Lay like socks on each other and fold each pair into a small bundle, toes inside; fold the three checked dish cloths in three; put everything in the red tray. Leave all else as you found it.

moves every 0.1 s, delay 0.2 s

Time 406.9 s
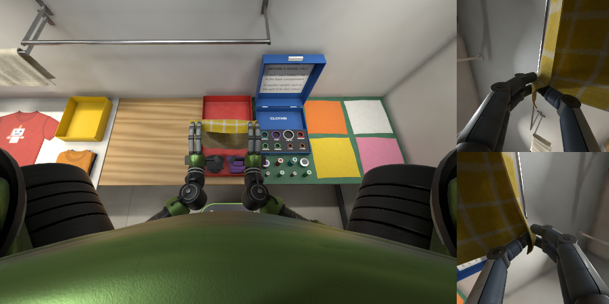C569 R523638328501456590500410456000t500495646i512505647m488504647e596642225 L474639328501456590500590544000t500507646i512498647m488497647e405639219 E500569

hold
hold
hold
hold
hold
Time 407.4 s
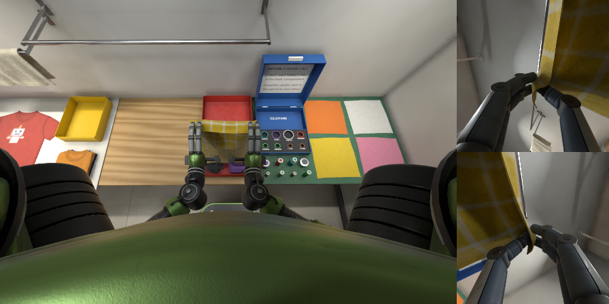C569 R523638328501456590500410456000t500495646i512505647m488504647e596642225 L474639328501456590500590544000t500507646i512498647m488497647e405639219 E500569

hold
hold
hold
hold
hold
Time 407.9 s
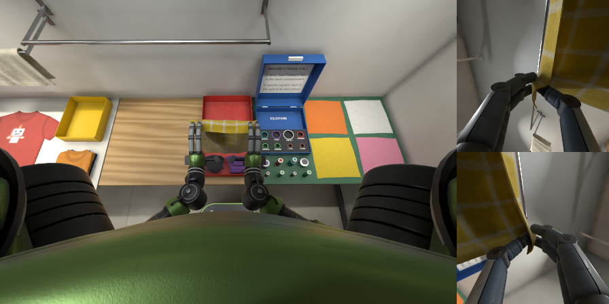C569 R523638328501456590500410456000t500495646i512505647m488504647e596642225 L474639328501456590500590544000t500507646i512498647m488497647e405639219 E500569

hold
hold
hold
hold
hold
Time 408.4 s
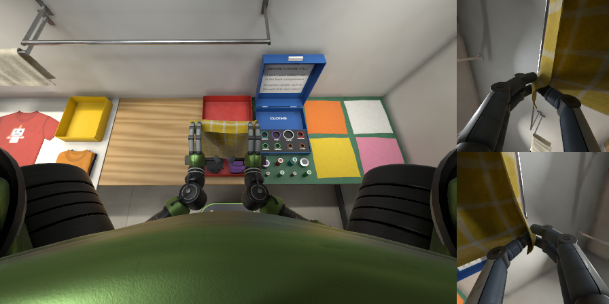C569 R523638328501456590500410456000t500495646i512505647m488504647e596642225 L474639328501456590500590544000t500507646i512498647m488497647e405639219 E500569

hold
hold
hold
hold
hold
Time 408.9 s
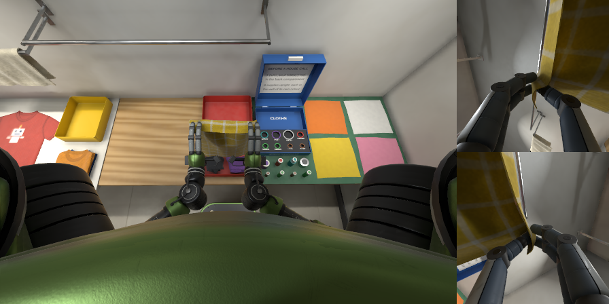C569 R523638328501456590500410456000t500495646i512505647m488504647e596642225 L474639328501456590500590544000t500507646i512498647m488497647e405639219 E500569

hold
hold
hold
hold
hold
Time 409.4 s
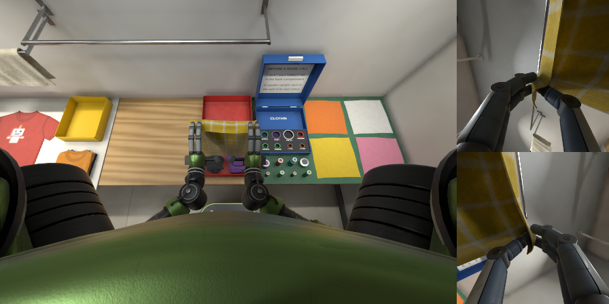C569 R523638328501456590500410456000t500495646i512505647m488504647e596642225 L474639328501456590500590544000t500507646i512498647m488497647e405639219 E500569

hold
hold
hold
B500502500
B500508500
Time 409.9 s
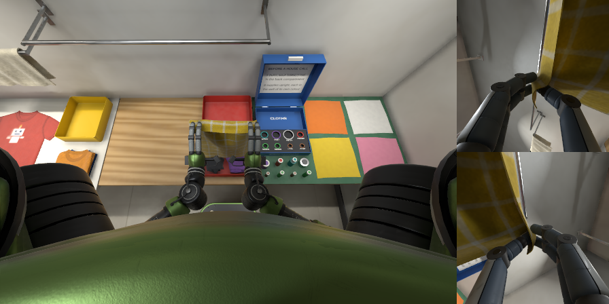C569 R523638328501456590500410456000t500495646i512505647m488504647e596642225 L474639328501456590500590544000t500507646i512498647m488497647e405639219 E500569

B500518500
B500529499
B501539499
B501547499
L495500500 B501554499
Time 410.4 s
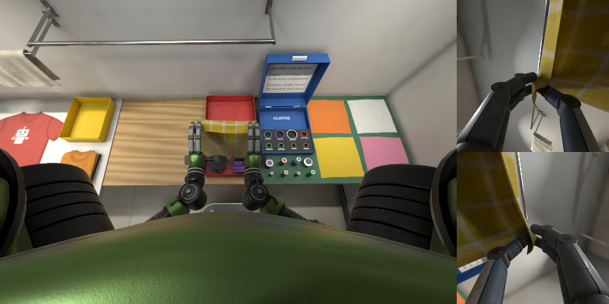C569 R522638328501456590500410456000t500495646i512505647m488504647e595642225 L472638328501456590500590544000t500507646i512498647m488497647e404639218 E500569

B501560499
B501564498
B501566498
B501566498
B501565499
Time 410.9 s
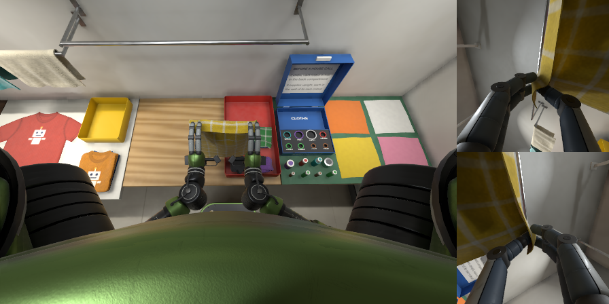C569 R523638328501456590500410456000t500495646i512505647m488504647e599642225 L474638328501456590500590544000t500507646i512498647m488497647e408639218 E500569

R500500500 B500562499
B500557499
B501549499
B501541499
B501532499
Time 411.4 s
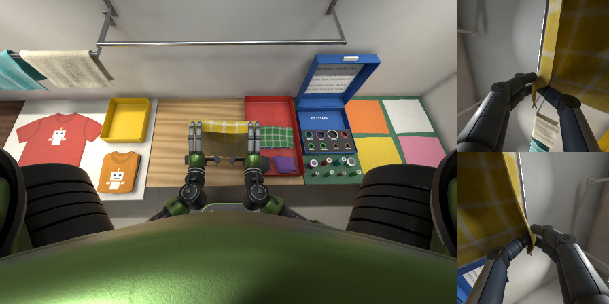C569 R523638328501456590499410456000t500495646i512505647m488504647e600642225 L474639328500456590500590544000t500507646i512498647m488497647e409639218 E500569

B500523500
B500512500
hold
hold
hold
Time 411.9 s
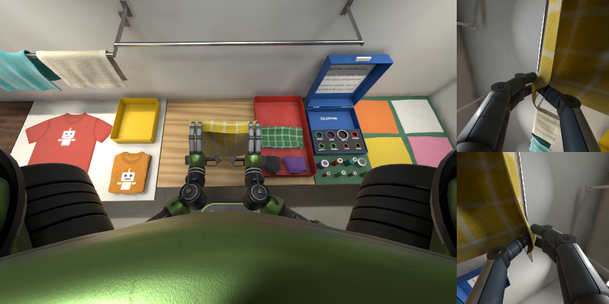C569 R524638328501456590500410456000t500495646i512505647m488504647e598642224 L475639328501456590500590544000t500507646i512498647m488497647e407639219 E500569

hold
hold
hold
hold
hold
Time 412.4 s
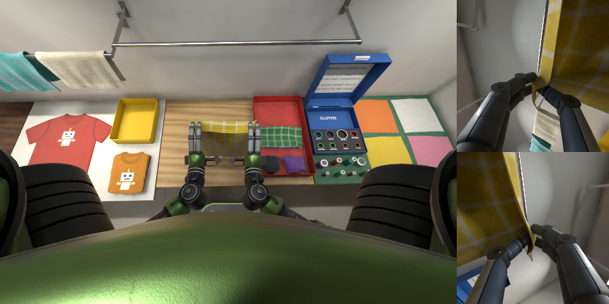C569 R523638328501456590500410456000t500495646i512505647m488504647e595642225 L473638328501456590500590544000t500507646i512498647m488497647e405639218 E500569

hold
hold
hold
hold
hold
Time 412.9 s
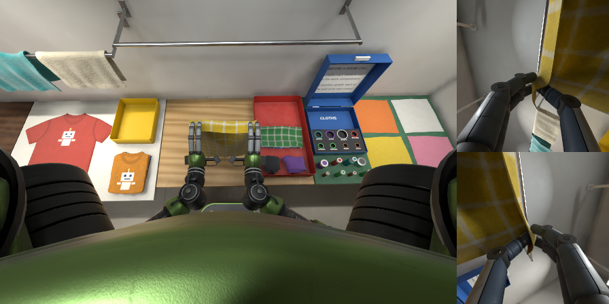C569 R523638328501456590500410456000t500495646i512505647m488504647e595642225 L474638328501456590500590544000t500507646i512498647m488497647e405639219 E500569

R500501513499500500500 L500501513499500500500
R500502527 L500502526498500500500
R501503538498500500500 L500503537
R501504540497499500500 L499503540498500500500
R501504540497499500500 L499504540497500500500
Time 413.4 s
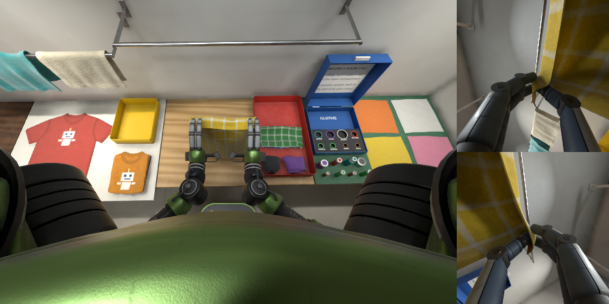C569 R523639333501456590500410456000t500495646i512505647m488504647e592643223 L474639333500457590500590543000t500507646i512498647m488497647e409640217 E500569

R500504540497499500500 L499504540497500500500
R500504540 L500504539497500500500
R500504540497500500500 L499503539497500500500
R500504540497500500500 L499503539497500500500
R500504539497499500500 L500504539497500500500
